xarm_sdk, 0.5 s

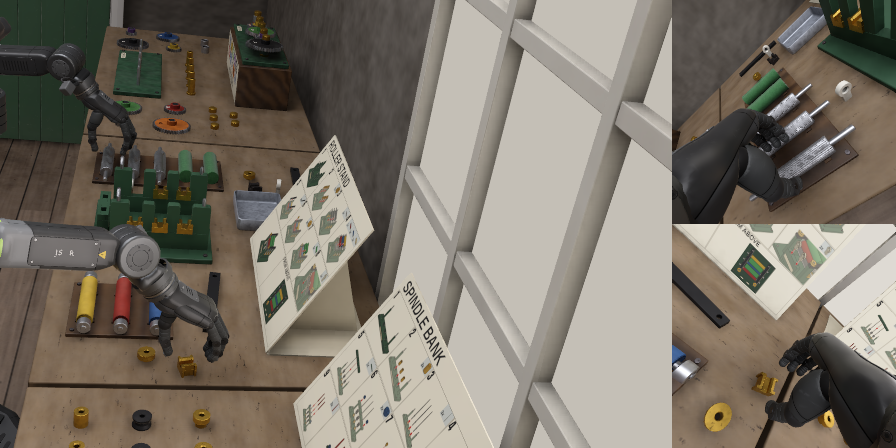R 635 -237 53, 0 0 -100, 93 38 0, 50, tips 15 14 124, 21 79 126, 4 80 125, -12 80 122, -27 82 109. L 263 487 61, 1 0 -100, -98 -19 -1, 50, tips 15 -14 125, 21 -80 126, 4 -80 126, -12 -80 122, -28 -82 109. Base. Camera 856 -1422 918, -1 90 -45, 98 9 15
right.set_servo_cartesian([634.7, -236.8, 53.4, -179.8, -0.2, 112.1])
right.set_gripper_position(447)
right.move_thumb(15.4, 14.1, 124.4)
right.move_index(20.6, 79.4, 125.7)
right.move_middle(4.2, 79.8, 125.4)
right.move_ring(-12.3, 80.3, 121.5)
right.move_little(-27.2, 82.0, 109.2)
left.set_servo_cartesian([263.3, 487.0, 60.6, -179.7, -0.1, -79.1])
left.set_gripper_position(447)
left.move_thumb(14.9, -14.3, 124.8)
left.move_index(21.3, -79.8, 125.6)
left.move_middle(4.2, -79.7, 125.5)
left.move_ring(-12.4, -80.4, 121.9)
left.move_little(-27.8, -81.8, 109.3)
base.move(0.0, 0.0, 0.0)

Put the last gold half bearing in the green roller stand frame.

right.set_servo_cartesian([635.2, -239.3, 45.0, -179.7, 0.0, 111.3])
right.set_gripper_position(449)
right.move_thumb(15.6, 14.7, 124.9)
right.move_index(20.6, 79.3, 125.7)
right.move_ring(-12.3, 80.7, 121.5)
left.set_servo_cartesian([262.0, 488.7, 53.0, -179.7, 0.1, -78.1])
left.set_gripper_position(449)
left.move_thumb(14.8, -14.2, 124.7)
left.move_index(21.1, -80.1, 125.2)
left.move_middle(4.2, -79.5, 125.5)
left.move_ring(-12.4, -80.9, 121.9)
left.move_little(-27.8, -81.5, 109.4)
base.move(0.1, 0.0, 0.0)
